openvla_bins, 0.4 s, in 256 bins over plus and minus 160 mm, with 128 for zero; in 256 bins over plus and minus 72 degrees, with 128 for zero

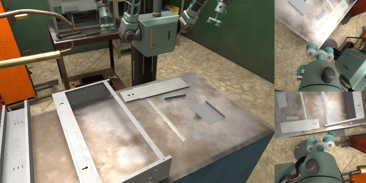R -148 -313 1014, 16 96 21, -87 24 -44, 40. L 405 -359 1062, -33 84 42, -76 -51 40, 40. Camera 1492, 0 -81 -58

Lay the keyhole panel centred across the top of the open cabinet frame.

160 171 125 125 101 118 255 128 128 128 128 128 128 255
